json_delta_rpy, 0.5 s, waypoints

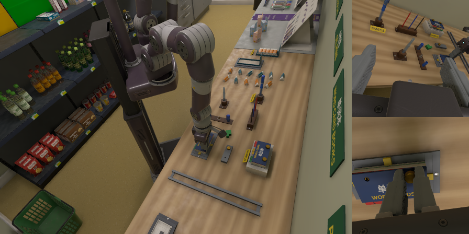R 163 -431 46, 1 2 -100, -59 -80 -2, 15. L 298 66 258, 41 -87 -29, -81 -49 33, 94. Base. Camera 39 -976 813, 3 71 -71, 96 -22 -17

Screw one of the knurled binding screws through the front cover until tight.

{"right": {"position": {"x": -0.2, "y": 0.0, "z": 0.2}, "rotation": {"roll": -0.4, "pitch": -0.3, "yaw": 44.6}, "grip": 0.29}, "left": {"position": {"x": 0.8, "y": -0.4, "z": -0.2}}, "base": {"forward": 0.2, "left": -0.4, "turn_left": 0.0}}
